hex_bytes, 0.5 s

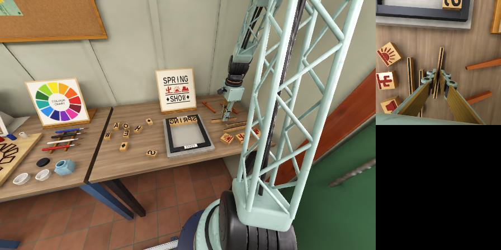R 250 548 666, 0 100 0, -14 0 99, 11. Base. Head -29 43. Camera 584, 0 68 73, 100 0 0

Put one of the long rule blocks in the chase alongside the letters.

92B7D351F8028017F2FFF800800800800800
